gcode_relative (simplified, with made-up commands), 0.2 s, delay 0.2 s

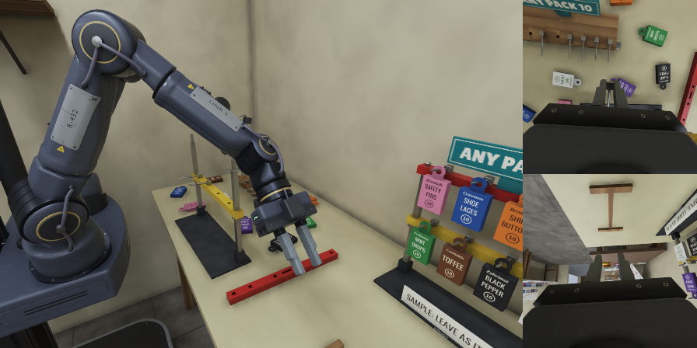R 453 -521 228, 5 -70 -71, 100 6 1, 29. L 587 24 209, 33 -1 -95, 1 -100 2, 13. Base. Camera 201 -821 559, 45 81 -38, 87 -49 -2

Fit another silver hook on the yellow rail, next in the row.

T2 G91 G1 X-35.7 Y-29.5 Z13.4 A0.5 B0.1 C0.7 S0.0
